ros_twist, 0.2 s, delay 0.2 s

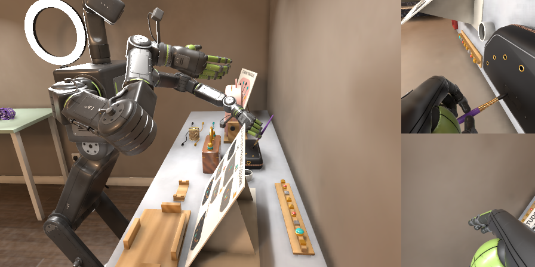R 411 -19 508, 45 89 -2, 82 -43 -38, 96, tips 15 -12 123, 21 106 124, 4 106 125, -13 107 122, -28 104 102. L 568 319 118, 82 3 -58, -6 100 -3, 0, tips 18 -35 106, 19 -54 108, 7 -45 63, -10 -43 56, -22 -42 51. Base. Camera 557 -863 577, -21 91 -35, 98 21 -5

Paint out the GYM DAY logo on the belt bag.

right_twist: {linear: {x: 0.000, y: 0.000, z: 0.000}, angular: {x: 0.00, y: 0.00, z: 0.00}}
right_gripper: {position: 0.096}
right_thumb: {thumb_x: 0.000, thumb_y: 0.000, thumb_z: 0.000}
right_index: {index_x: 0.000, index_y: 0.000, index_z: 0.000}
right_middle: {middle_x: 0.000, middle_y: 0.000, middle_z: 0.000}
right_ring: {ring_x: 0.000, ring_y: 0.000, ring_z: 0.000}
right_little: {little_x: 0.000, little_y: 0.000, little_z: 0.000}
left_twist: {linear: {x: 0.001, y: -0.019, z: 0.021}, angular: {x: 0.00, y: 0.00, z: 0.00}}
left_gripper: {position: 0.000}
left_thumb: {thumb_x: 0.000, thumb_y: 0.000, thumb_z: 0.000}
left_index: {index_x: 0.000, index_y: 0.000, index_z: 0.000}
left_middle: {middle_x: 0.000, middle_y: 0.000, middle_z: 0.000}
left_ring: {ring_x: 0.000, ring_y: 0.000, ring_z: 0.000}
left_little: {little_x: 0.000, little_y: 0.000, little_z: 0.000}
cmd_vel: {linear: {x: 0.000, y: 0.000}, angular: {z: 0.00}}
